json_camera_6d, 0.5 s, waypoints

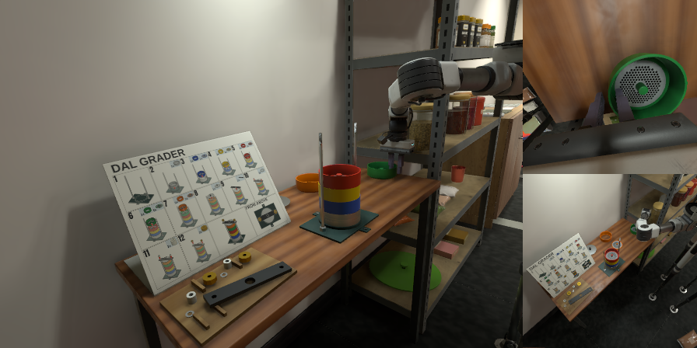R 523 -16 1143, 8 95 30, -67 -17 72, 22. Base. Camera 407, -9 -95 -30
{"arm": {"position": [0.523, -0.016, 1.143], "rotation": [-0.737, 0.260, -0.624, -0.671, -0.170, 0.722], "gripper": 0.022}, "base": [0.000, 0.000, 0.000]}

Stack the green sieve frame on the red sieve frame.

{"arm": {"position": [0.523, -0.009, 1.145], "rotation": [-0.737, 0.260, -0.624, -0.671, -0.170, 0.722], "gripper": 0.000}, "base": [0.000, 0.000, 0.000]}
